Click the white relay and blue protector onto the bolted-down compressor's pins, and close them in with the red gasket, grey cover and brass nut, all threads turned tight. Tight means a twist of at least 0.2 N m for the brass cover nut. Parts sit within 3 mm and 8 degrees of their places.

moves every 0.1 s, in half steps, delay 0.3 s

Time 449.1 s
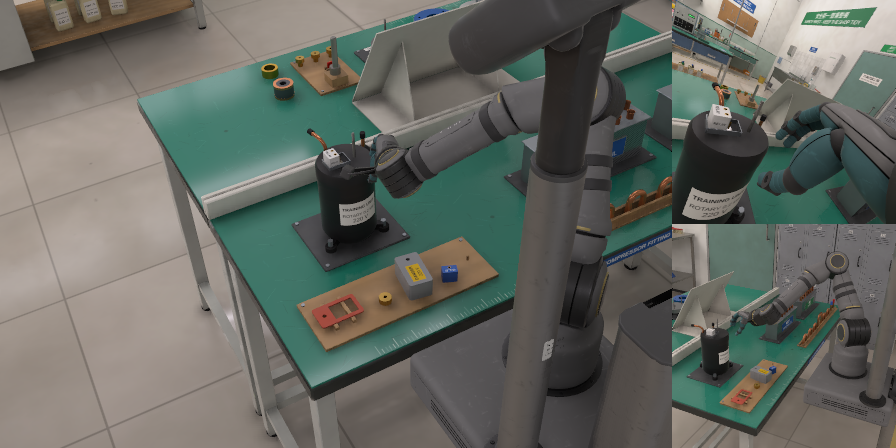C541 R501718539472585545529463588041t512512604i520566605m505566605e573647480

R554556464455574508500e493536538
R551556464455572503500e494542541
R553558465454568497500e494544541
R553562465457566494500e493546538
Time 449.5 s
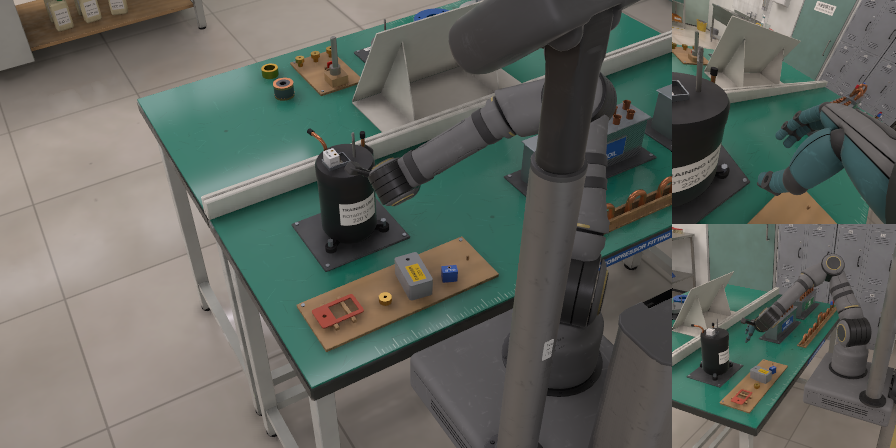C541 R512728532479590538568486572041t512512604i520566605m505566605e572650484

R554566464458562492500e496548538
R553566465463554492500e502548532
R550564468471542492500e498534522
R542556472482528494500e495514509
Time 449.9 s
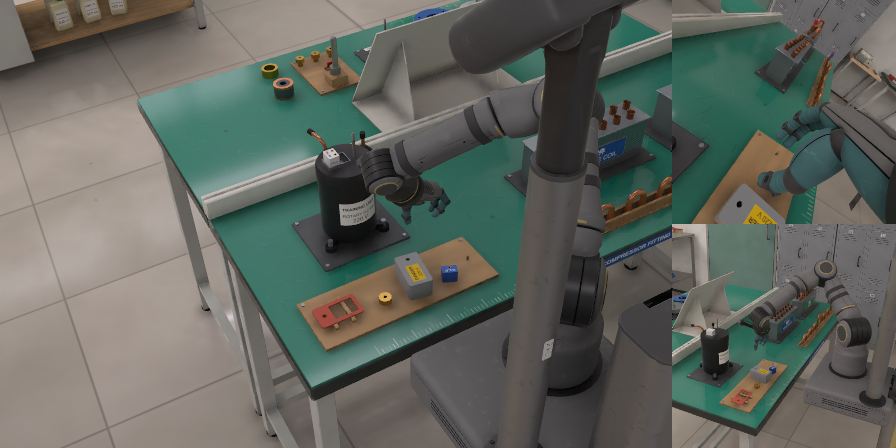C541 R522739525492598519592501538041t512512604i520566605m505566605e571658491

R533546478490516497500e498504503
R521528486
hold
hold
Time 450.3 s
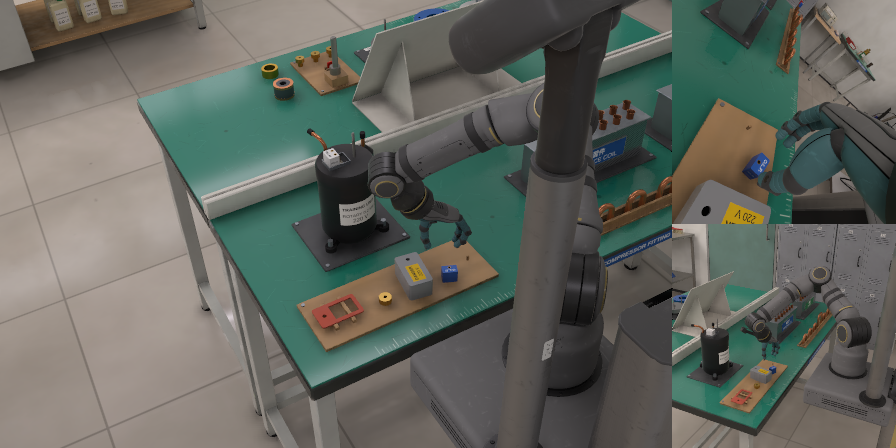C541 R531750519499600501599501510041t512512604i520566605m505566605e571664495

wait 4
R500498503
hold
hold
R500500500
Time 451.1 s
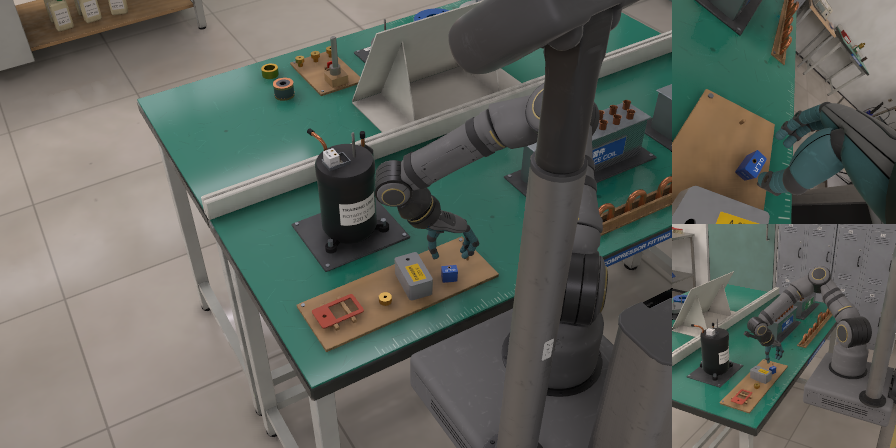C541 R533754517500600499600500508041t512512604i520566605m505566605e571664496

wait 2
R500512500
R502524501
R502536501
R503540500
R501540498
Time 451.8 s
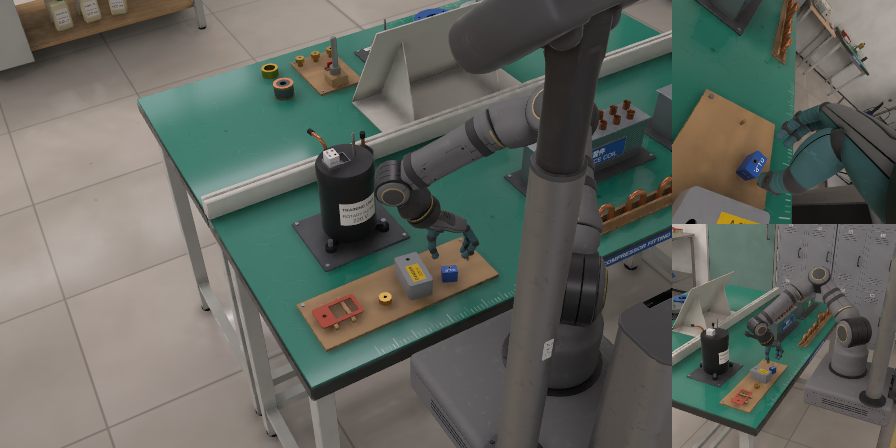C541 R533754517500600499600500508041t512512604i520566605m505566605e571665496

R500534500t501502500i500498500m500498500
R500526500t501507499i500497500m500497500
R500518500t500501500i500499500m500499500
hold
